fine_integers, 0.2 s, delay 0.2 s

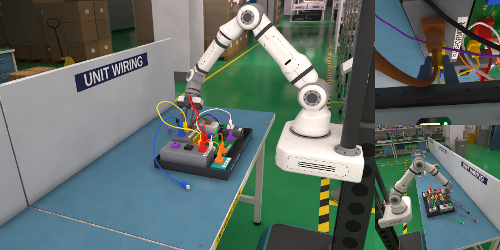R 583 97 115, -1 59 -81, -100 -1 0, 18. Base. Camera 25 1320 636, 38 -85 -37, -92 -40 -4
58340,9715,11506,-18685,18497,6141,1797,0,0,0

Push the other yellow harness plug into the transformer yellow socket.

58262,9616,10712,-18779,18601,6069,0,4,1,0
